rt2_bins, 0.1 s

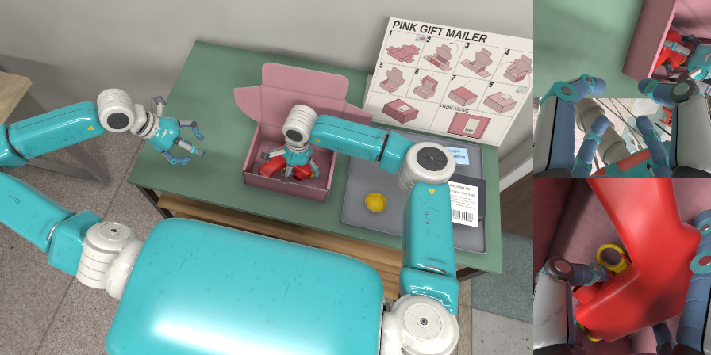R 443 -2 846, 0 0 -100, 97 -24 0, 52, tips 0 -22 117, 85 0 117, 0 43 124, -68 0 124. L 362 251 985, 20 -54 -82, 86 -30 41, 47, tips 0 30 123, 30 0 124, 0 -30 123, -31 0 124. Base. Camera -26 -52 1723, 42 12 -90, 24 -97 -2

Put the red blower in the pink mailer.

0 128 128 128 128 128 128 85 128 118 129 135 128 122 128 135 127 126 128 127 128 128 128 128 128 128 160 128 128 128 128 128 128 128 128 128 128 128 128 128 128 128
